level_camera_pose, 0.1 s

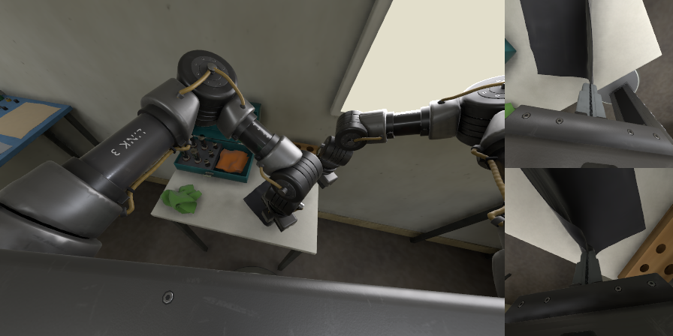R 219 616 358, -12 99 5, -48 -10 87, 2. L 70 588 212, -3 100 9, 49 10 -87, 2. Base. Head 5 55. Camera 692, 0 82 57, 100 0 0
R555654339488599505452490587002 L518647303497600509549510413002 B500500500 E500500

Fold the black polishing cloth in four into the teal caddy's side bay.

R554654341491600502452494588000 L516648306500600506547505412001
